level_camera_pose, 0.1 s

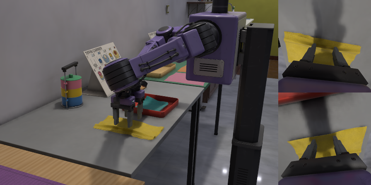R -22 531 1333, 0 100 0, 91 0 -41, 55. L -64 531 1238, 0 100 0, -91 0 41, 56. Base. Camera 577, 0 30 95, 100 -1 0
R495633583500600500591500459055 L484633560500600500409500541056 B500500500

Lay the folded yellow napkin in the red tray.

R495636583500600500591500458055 L484636560500600500409500542056
